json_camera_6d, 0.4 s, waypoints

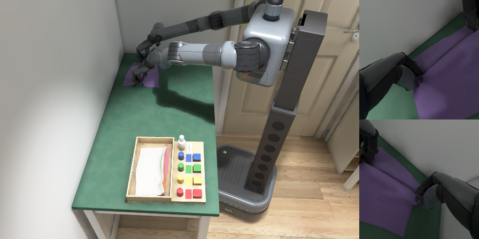R -225 -380 1772, 1 70 72, -100 2 -1, 0, tips 17 46 121, 25 58 124, 6 57 124, -13 53 121. L -230 -229 1658, -1 69 72, 100 2 -1, 0, tips 18 -45 120, 25 -60 124, 6 -58 124, -13 -55 121. Base. Camera 1051, 0 -69 -72
{"right": {"position": [-0.225, -0.380, 1.772], "rotation": [0.015, 0.718, -0.696, -1.000, 0.016, -0.006], "gripper": 0.000, "thumb": [0.017, 0.046, 0.121], "index": [0.025, 0.058, 0.124], "middle": [0.006, 0.057, 0.124], "ring": [-0.013, 0.053, 0.121]}, "left": {"position": [-0.230, -0.229, 1.658], "rotation": [0.021, -0.721, 0.693, 1.000, 0.025, -0.005], "gripper": 0.000, "thumb": [0.018, -0.045, 0.120], "index": [0.025, -0.060, 0.124], "middle": [0.006, -0.058, 0.124], "ring": [-0.013, -0.055, 0.121]}, "base": [0.000, 0.000, 0.000]}

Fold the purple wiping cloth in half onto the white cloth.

{"right": {"position": [-0.225, -0.383, 1.770], "rotation": [0.015, 0.718, -0.696, -1.000, 0.016, -0.005], "gripper": 0.000, "thumb": [0.021, 0.070, 0.107], "index": [0.023, 0.040, 0.117], "middle": [0.006, 0.047, 0.119], "ring": [-0.013, 0.053, 0.121]}, "left": {"position": [-0.228, -0.231, 1.656], "rotation": [0.024, -0.718, 0.695, 1.000, 0.021, -0.013], "gripper": 0.000, "thumb": [0.022, -0.069, 0.108], "index": [0.024, -0.042, 0.117], "middle": [0.006, -0.049, 0.120], "ring": [-0.013, -0.054, 0.121]}, "base": [0.000, 0.000, 0.000]}
